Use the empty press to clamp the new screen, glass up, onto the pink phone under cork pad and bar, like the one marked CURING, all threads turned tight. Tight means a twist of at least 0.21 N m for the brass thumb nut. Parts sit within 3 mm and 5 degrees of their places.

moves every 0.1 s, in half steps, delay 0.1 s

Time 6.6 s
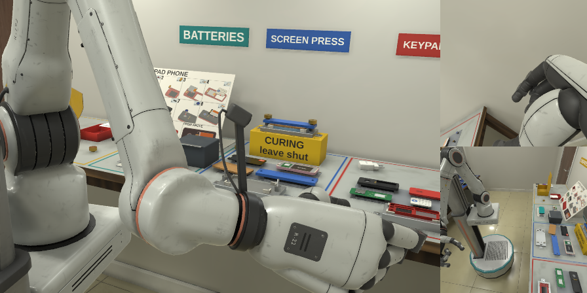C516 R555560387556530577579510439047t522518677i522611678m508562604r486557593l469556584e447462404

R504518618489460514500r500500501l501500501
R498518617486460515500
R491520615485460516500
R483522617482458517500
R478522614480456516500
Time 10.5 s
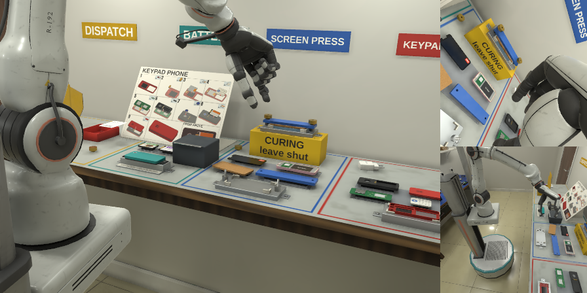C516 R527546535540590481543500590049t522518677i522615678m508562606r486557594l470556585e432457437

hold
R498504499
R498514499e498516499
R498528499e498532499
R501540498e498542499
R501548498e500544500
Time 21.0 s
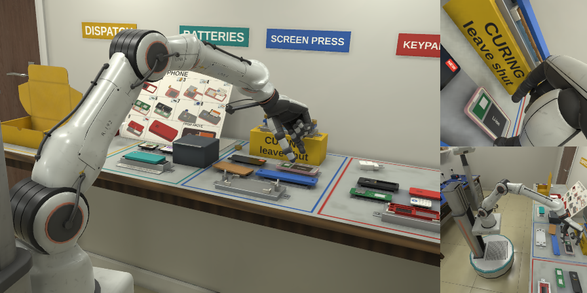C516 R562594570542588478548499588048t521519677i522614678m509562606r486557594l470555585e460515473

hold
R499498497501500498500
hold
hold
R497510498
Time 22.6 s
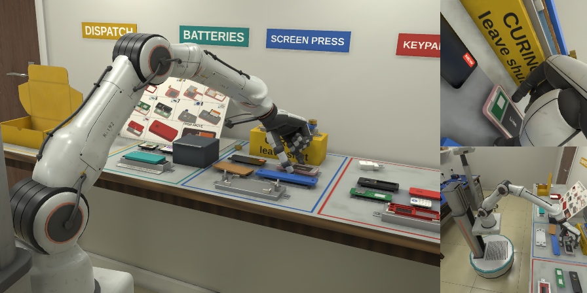C516 R562604570543588478549498587041t522524677i522611678m509562606r486557594l470555585e461517475

Rt500504500i500494500
Rt500503500i500494500
Rt500504500i500494500
Rt500499500i500499500
Rt500505499i500494499m500500499r500500499l501501499
Rt501511498i501488498m500499495r500500496l501501496
Rt501516497i501484497
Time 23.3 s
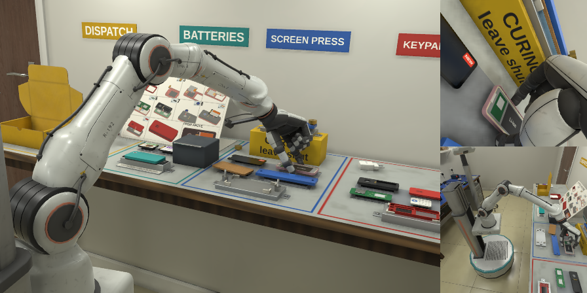C516 R562604570543588478549498587034t521528677i521605678m509562605r486557593l470556584e461517475

Rm500500495r500500496l501501496
Rt501516497i502484497m500500495r500500496l501501496
Rr500501496
Rm500500496r500501496l500501497
Rm500500496r500501496l500501497
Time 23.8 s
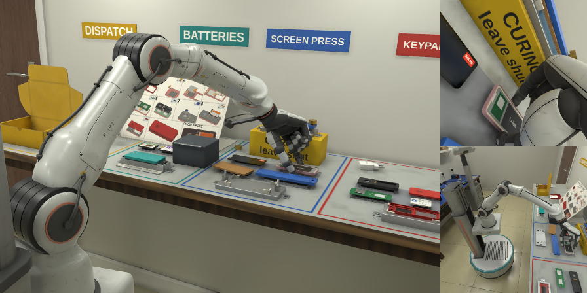C516 R562604570543588478549498587032t522529676i522604678m509561597r486558586l470557578e461517475

R498488499
R499472497m500500496r500501496l500501497
R492452490
R479438477m500501497r499501497l500501498
R459444460
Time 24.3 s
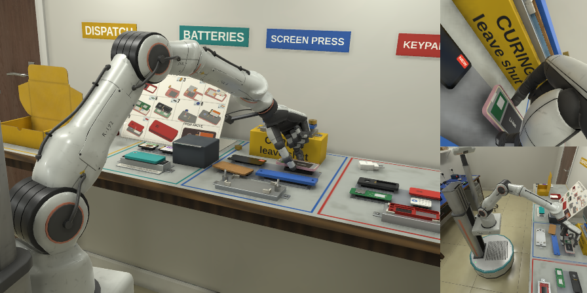C516 R561597568543588478549498587032t522529676i522604678m509562591r486559581l469559573e458513471

R437472439496498502500m500502498r499502499l500501499
R424492426493496503500
R421498422492496505500
R421500422492498505500
R420500421492498505500
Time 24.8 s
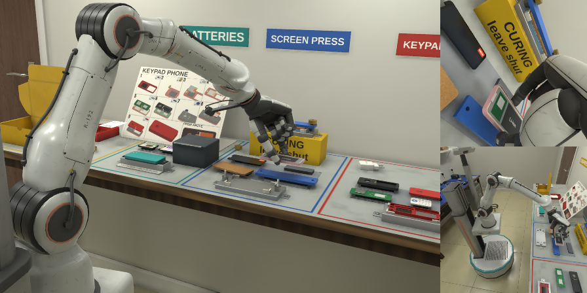C516 R543592551543587477546501589033t522529676i522604678m509564589r485560580l469560572e444500454

R421500422492496505500
R423502423492496505500
R438516437494498506500
R457532459
R478538479
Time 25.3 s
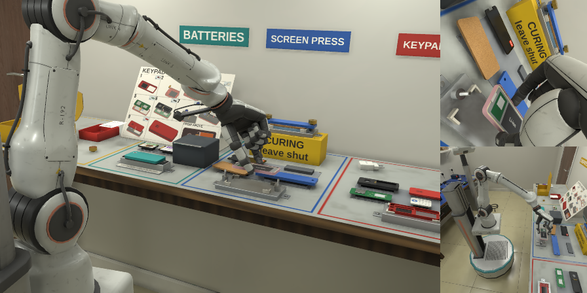C516 R524594532542587475543505590033t522529676i522604678m509564589r485560580l469560572e432494438

R491530492
R497516498
hold
hold
hold
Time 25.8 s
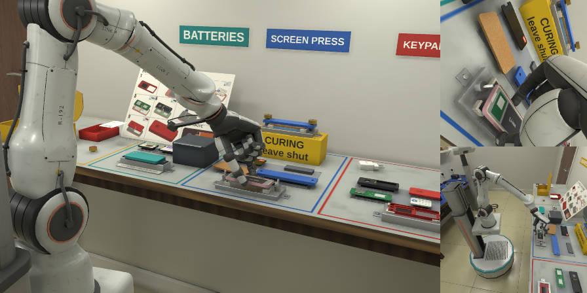C516 R522600530541587474543507590033t522529676i522604678m509564589r485560580l469560572e433494439

R503502499498500499500
R504506498
R501506498499502497500
hold
R499500502
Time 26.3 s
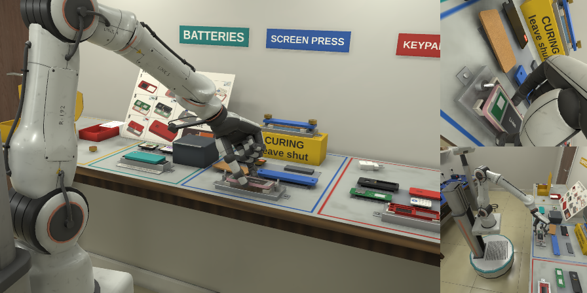C516 R523601530542587473544507590033t522529676i522604678m509564589r485560580l469560572e433495440

R498500503
R498500506
R500498507
R500498507
R501498506
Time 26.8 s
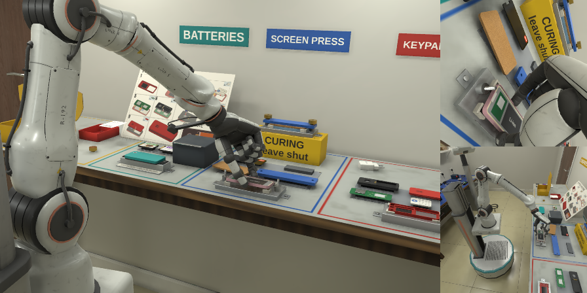C516 R523601532542587473544507590033t522529676i522604678m509564589r485560580l469560572e434495442

R502500501504500498500
R500500496509500496500
R500500493511498493500
R497502493510498495500
R496502495507498497500
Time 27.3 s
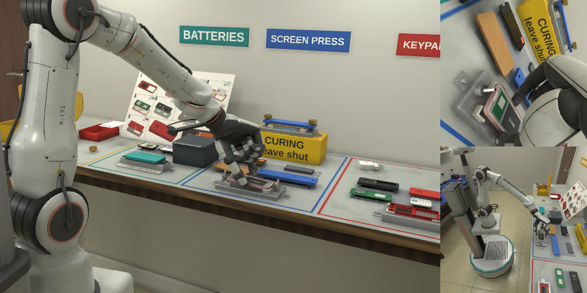C516 R523602532545587478544500590033t522529676i522604678m509564589r485561580l469560572e432494439

R498500496
hold
R501500498
hold
hold
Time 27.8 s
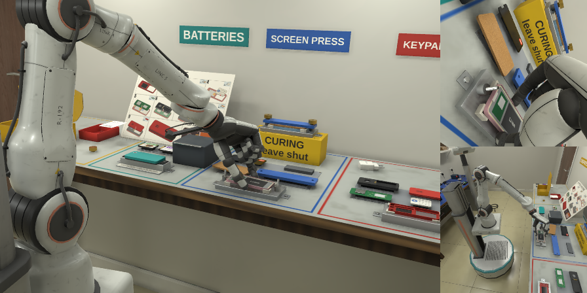C516 R523602532546587480543498590033t522529676i522604678m509564589r485561580l469560572e432494439

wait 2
Rt500508499i501492499
Rt500499500i500499500
Ri500501500
Rt500499500i500502500
Rt500499500i500502500
Rt500498500i500502500
Rt500497500i500503500m500499503r500499502l500499502
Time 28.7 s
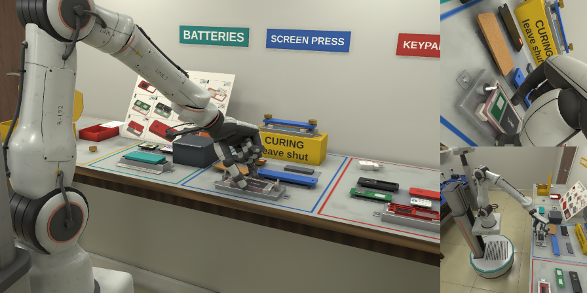C516 R523602532546587480543498590037t522527677i522606678m509564589r485561580l469560572e432494439

Rm500499508l501497504
Rm500500510r500498508l501497508
Rt499499500m500500509r500499506l501499504
R498492499m500499508r500499504l500500502
R500478500m500499506r500500503l501500502
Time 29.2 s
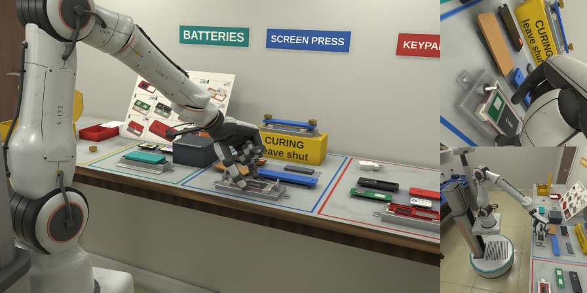C516 R523602532546587480543498590040t522524677i522609678m509563600r486558587l469557579e432494438

R503470499502500504500
R506472499506502513500r500500503l501500502
R507478500509502520500r500500503l500500502
R509484501512502522500r500500503l500500502
R508488498512504522500
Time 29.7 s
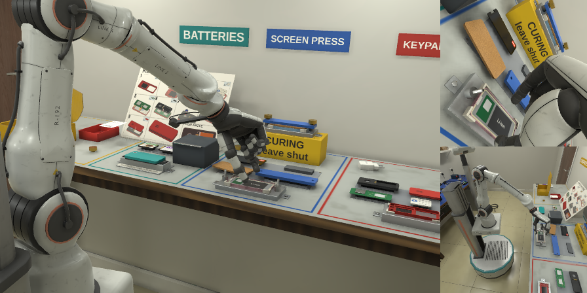C516 R524596532536592484544498590040t521524677i522609678m509562605r486558591l469557582e432494436

R508488498513504525500r500499502l501499501
R508488498513504527500l501499501
R509488501515504528500l501499501
R509490501516502527500
R507492500512502522500
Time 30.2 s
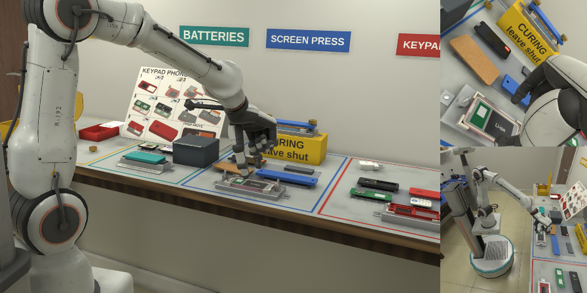C516 R525593533512599496548498588040t521524677i522609678m509562605r486557594l470555584e436494438

R504492500509502515500
R502494501505502510500
R501498498503502507500
hold
hold
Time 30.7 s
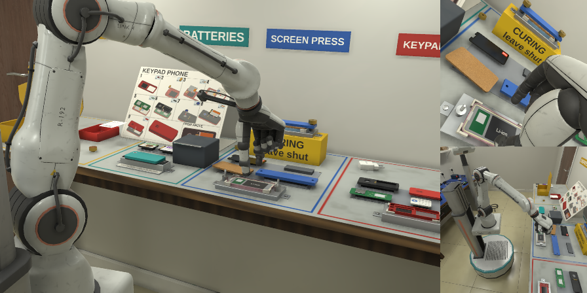C516 R525592534501600502549498587040t521524677i522609678m509562605r486557594l470555584e438495439

hold
Rt500497501i499504501
Rt500487502i499516502
Rt501477502i500524501
Rt501468498i501531497
Rt500474497
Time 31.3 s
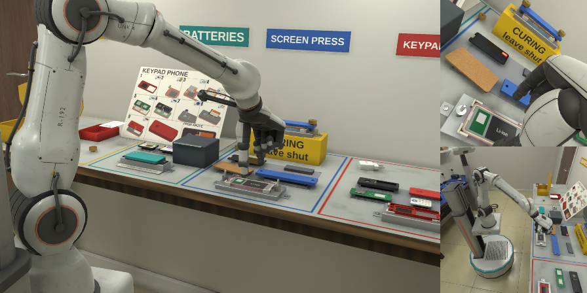C516 R525592534501600502549498587069t522505679i521630680m509562605r486557594l470555584e438495439

Ri500513497
hold
Rt500498500
Rt500506501i500499500
R498498506t500512502i500494502
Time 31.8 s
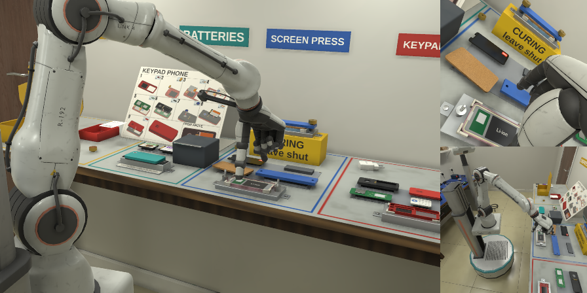C516 R525592534501600502549498587100t521484675i521648676m509562605r486557594l470555584e438495439

R499500516t500515501i500489501
R499504528i500485501
R498506537i500488500
R499506551t500501498i500489500
R498506563t500501498i500488500
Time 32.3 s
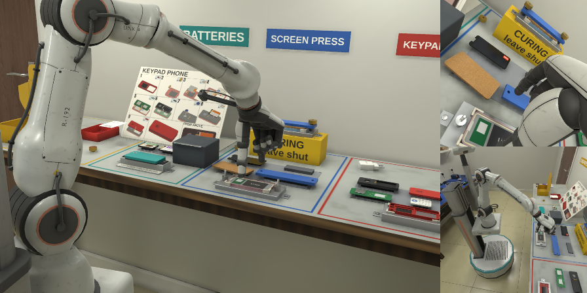C516 R525593541501600502549498587073t521501677i521630678m509562605r486557594l470555584e442496444

R498508567t500508500i500488500
R499508570t500512500i500489500
R499508573t500512500i500488491
R499508573t500511500i500488486
R497508572503498499500t500509498i501491484
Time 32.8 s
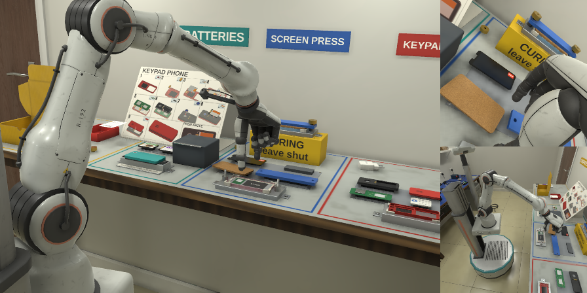C516 R525596560501600501549499587051t521513677i522609673m509562605r486557594l470555584e449502456

R497506572t500510492i501497491
R497506569t501511484i501498494
R498506567t501508484
R499506561t500504489
R497506550t499501501i500498499
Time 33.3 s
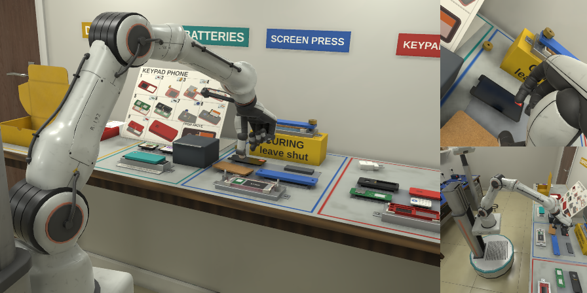C516 R525599580500600501548499588031t523529660i523602658m509562605r486557594l470555584e454509468

R498504537t499499502i500501500
R500500526t501501497i500501500
R501498517t501501495
R499500509503500499500
hold
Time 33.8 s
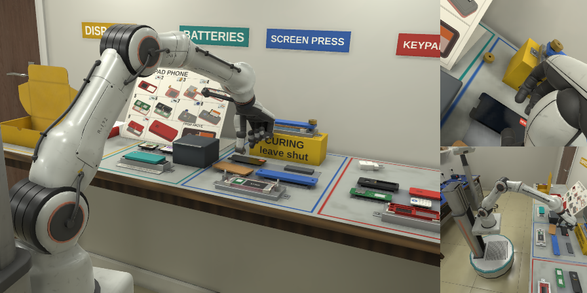C516 R525600588501600502548498588030t523531657i523603658m509562605r486557594l470555584e456513473

hold
hold
hold
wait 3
R501510498
R498522499
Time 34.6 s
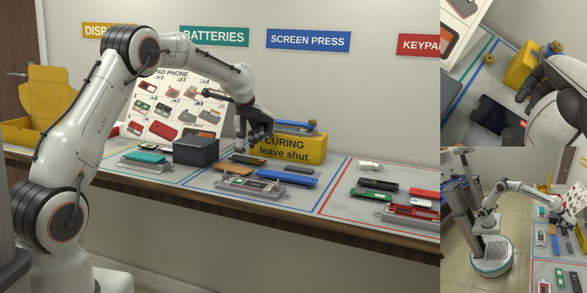C516 R525600589501600503548497588030t523530657i523603658m509562605r486557594l470555584e456513473

R498534499
R498534499
R498528496
R499516497
hold
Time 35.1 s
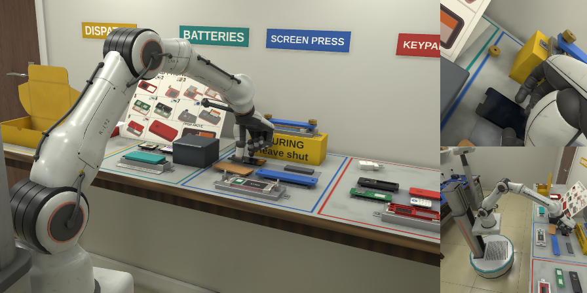C516 R525608589501600502548498588030t523530656i523603658m509562605r486557594l470555584e457514474

R498500499
hold
Ri500499500
hold
hold
R499500497
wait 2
R498500499t500503500i500498500
Rt501505499i501496499m500500498r500500498l500500498
R499498497m500500496r500500496l500501497
R500484496t500504499m500500496r500500496
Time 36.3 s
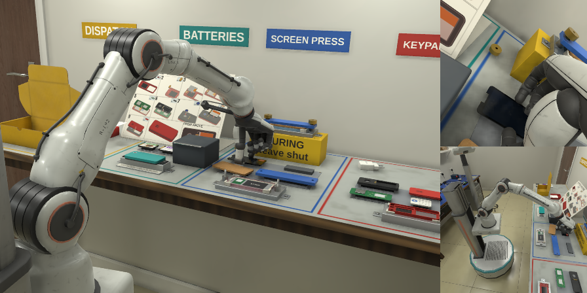C516 R525609589501600503548497588029t523531656i523602658m509562604r486557593l470555583e457514474

R500470493i500496499m500500497r500501497l501501498
R498460480m500500498r500501497l501500498
R498460466t500503499i500496499m500500498
R500472469t501504499m500500497r500501497l500500498
R499484483l500501498
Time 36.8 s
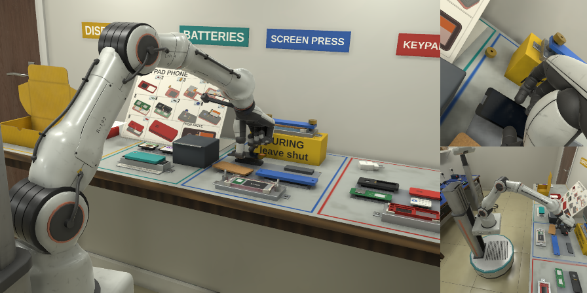C516 R525601584501600503548497587027t523533656i523600658m509562599r486558588l470556580e454510469

R497496493i501496499m500500498r500501498
Rm500500498
Rr500500499l501500499
hold
R500496496
R499490483
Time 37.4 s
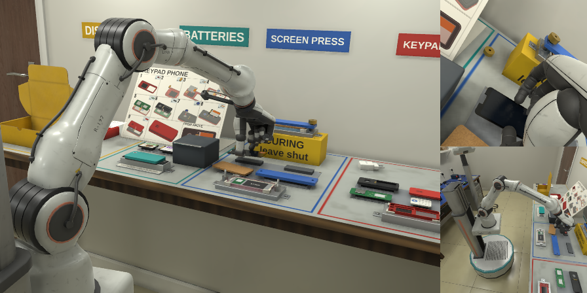C516 R525600582501600503548497588027t523533656i524600658m509562596r486559585l470557577e454509469

R498484466
R500478441
R499480419
R499484400501498503500
R500494394499496506500
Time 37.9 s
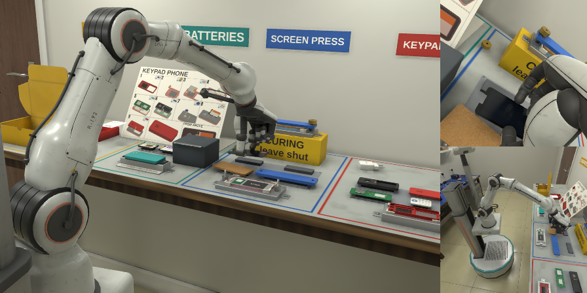C516 R525596568501600503548496588027t523533656i524600658m509562596r486559585l470557577e449502456

R501498390497496508500
R500500391497496508500
R500502391496494507500
R499508400496494507500
R501526427
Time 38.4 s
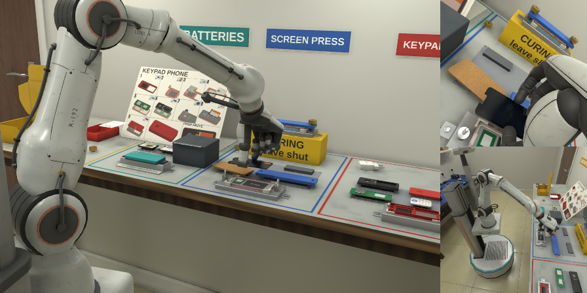C516 R524596539496600503544499590027t523533656i524600658m509562596r486559585l470557577e442496442

R499540460
R499538483
R499522494
R498508499
R498500499500500500500
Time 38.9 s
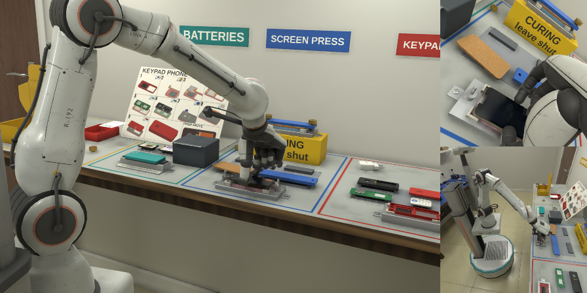C516 R524604531494600502544501590027t523533656i524600658m509562596r486559585l470557577e443496442

hold
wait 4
R497500501
hold
hold
hold
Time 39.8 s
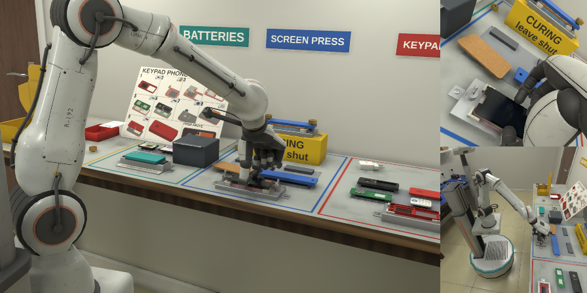C516 R524604531494600502544501590027t523533656i524600658m509562596r486559585l470557577e443496442

R500502500
R500504500
R498504499
R499502497
hold
hold
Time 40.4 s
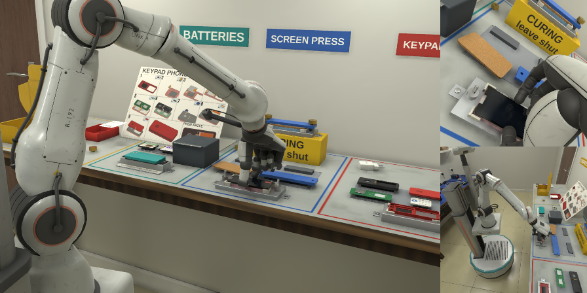C516 R524605531494600502544501590027t523533656i524600658m509562596r486559585l470557577e444497442

hold
Rt500502499i500498499
Rt500501500i500499500
Rt500499501i500501501
hold
Rt500499501i500501501
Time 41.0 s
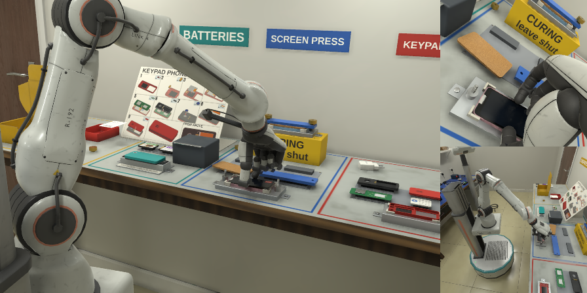C516 R524605531494600502544501590028t523532657i524601658m509562596r486559585l470557577e444497442

R498496499t500500501
hold
R498496499i500500501
R500488500m500500502r500500502l500499502
R500476500t499499500i499501500m500500506r500498504
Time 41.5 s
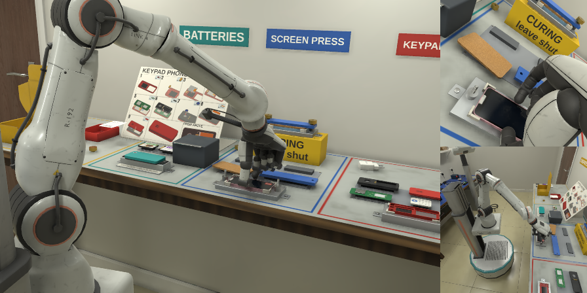C516 R524604531494600502544501590028t523532658i523601660m509562596r486558586l470557577e444496442

R499470502498500496500m500500507r500498504l500500504
R498470503494504491500m500500506r500498504l500500504
R497472505491508485500t500499500i500501500m499500504r500500503l500500502
R494476506488510478500r500500503l500500502
R495478508487510475500l501500502
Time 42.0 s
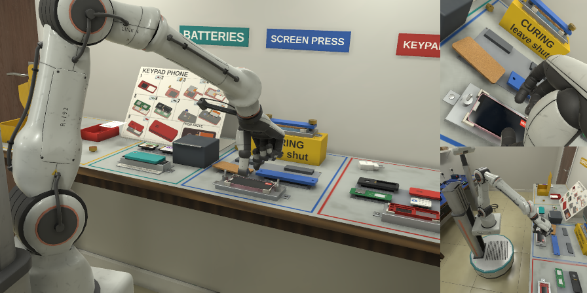C516 R525597532505600496549501587030t523530658i523603659m509562605r486556592l469556582e438495439

R495478508487510475500m500500501r499501502
R496480507489508479500l501499501
R497486505492506486500l500499501
R498490503495504490500
R499494502497502493500
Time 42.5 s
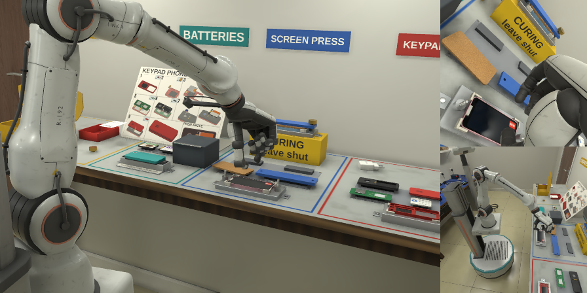C516 R525593533520597486555500583031t523530658i523603659m508562605r486557594l470556584e434494438

R500496500
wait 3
Rt500499501i499502502
Rt501492509i498511511
Rt502475518i498528518
Rt501465517i499537514
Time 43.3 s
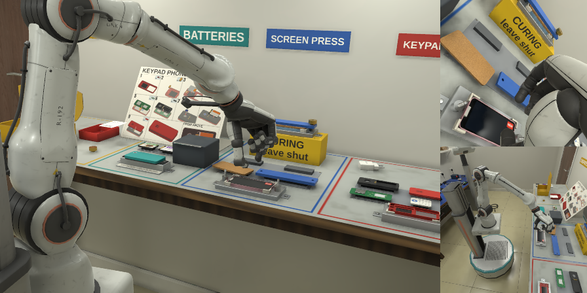C516 R525592533521597486555500583040t523525664i521611668m508562605r486557594l469556585e434494438

Rt498465508i501530505
Rt499480500
Rt498491498i501505498
Rt499496499
Ri500503499
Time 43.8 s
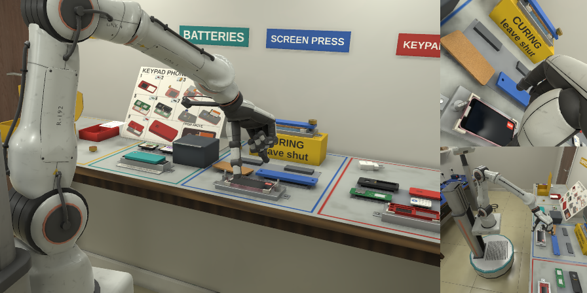C516 R525592533521597486555500583096t522486676i521645677m508562605r486557594l469556585e434494438

hold
hold
R493500512499500497500t500506501i500493501
R487502528496502495500t500511501i500488501
R480504544495504492500t500513501i500489500
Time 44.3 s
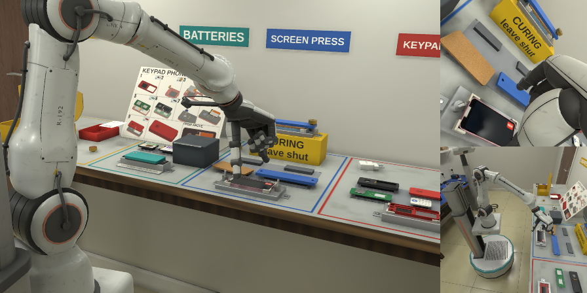C516 R524593535522596485555500583092t522488676i521640679m508562605r486557594l469556585e434495440

R474506560495504490500t500513501i500493499
R467508576493504489500t500513500i500492499
R462510583494506487500t500512500i500488500
R463510581494506487500t500511500i500488500
R467508576494504487500t500511500i500487500
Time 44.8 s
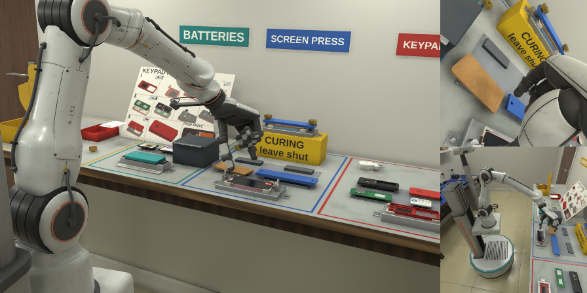C516 R517595553531593478560499580063t522508677i521623678m508562605r486557594l469556585e437498454

R474506560495502490500t500510500i500489500
R481504542498502492500t500509500i500495500
R487502525t500503500i500497500
R493500512499500497500t500502500
Rt500502500i500495500m500500499r500500499
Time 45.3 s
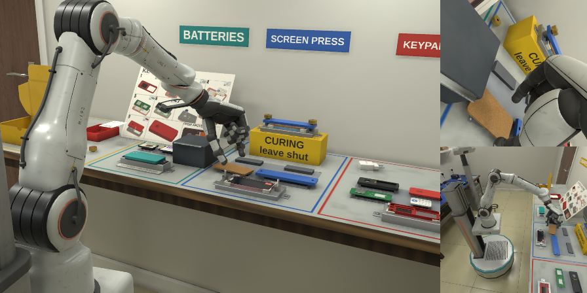C516 R511596566537589474562498579045t522520677i521612678m508562605r486557594l469556585e437502463

Rt500501500i500499500m501500500r501500500
Ri500501500
Rm500500501
Rr499500500
hold
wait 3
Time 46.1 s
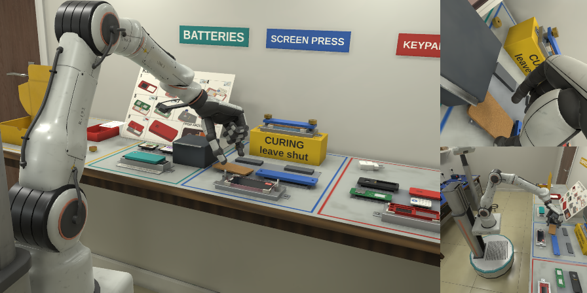C516 R511596567537589473562498579043t522522677i521611678m509562606r486557594l469555585e437502464

R501510498
R501524498
R499534497
R499534497
R499526497
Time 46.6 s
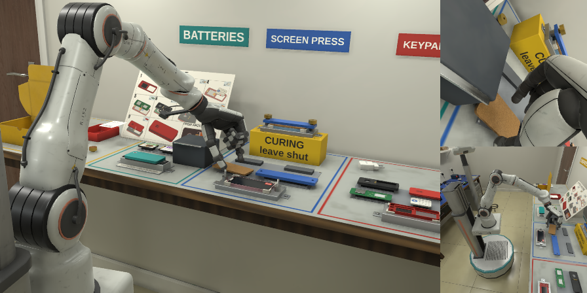C516 R512603566537589473562498579043t522522677i521611678m509562606r486557594l469555585e438503466

R499516497
R501506498
hold
hold
hold
R498484499
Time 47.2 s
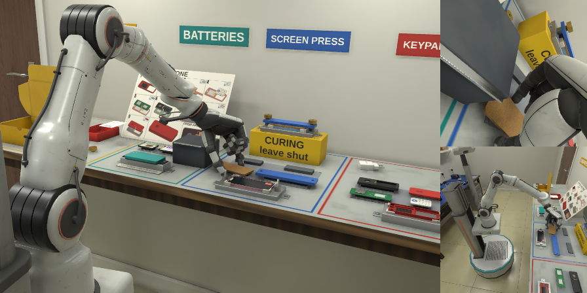C516 R512605566537589473562498579043t522522677i521611678m509562606r486557594l469555585e438504466

R498468499
R499456497
R499458497
R501470498
R500480500
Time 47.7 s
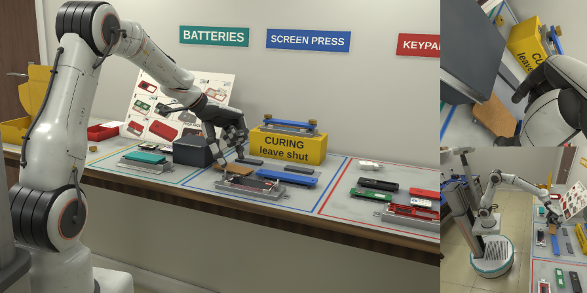C516 R511597566537589474562498579043t522522677i521611678m509562606r486557594l469555585e437502463

R501490498
hold
hold
hold
R499512497
